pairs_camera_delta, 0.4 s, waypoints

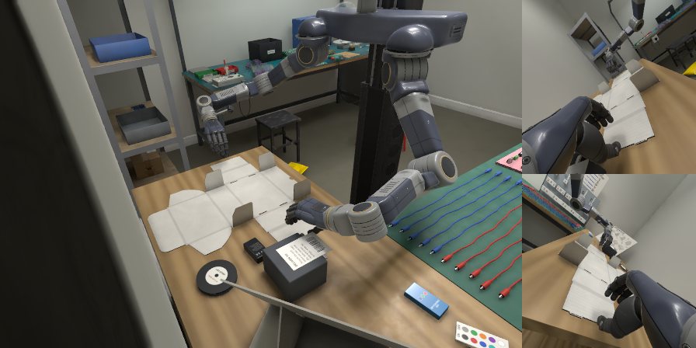R -153 -93 1258, 22 97 14, 29 8 -95, 37, tips 15 21 124, 21 73 125, 4 73 125, -12 73 122, -28 75 109. L 121 141 852, -21 60 77, 61 69 -38, 36, tips 15 -21 125, 21 -72 126, 4 -73 125, -12 -73 122, -27 -75 109. Base. Camera 637, -7 -84 -54

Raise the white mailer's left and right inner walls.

R: position x=+0 y=+0 z=+0 rotation rx=+0.1 ry=+0.0 rz=+0.1 grip=+1 thumb thumb_x=+0 thumb_y=+0 thumb_z=+0 index index_x=+0 index_y=+0 index_z=+0 middle middle_x=+0 middle_y=+0 middle_z=+0 ring ring_x=+0 ring_y=+0 ring_z=+0 little little_x=+0 little_y=+0 little_z=+0 | L: position x=-1 y=+1 z=+2 rotation rx=-0.1 ry=+0.0 rz=-0.1 grip=-1 thumb thumb_x=+0 thumb_y=+0 thumb_z=+0 index index_x=+0 index_y=+0 index_z=+0 middle middle_x=+0 middle_y=+0 middle_z=+0 ring ring_x=+0 ring_y=+0 ring_z=+0 little little_x=+0 little_y=+0 little_z=+0 | base forward=+0 left=+0 turn_left=+0.0
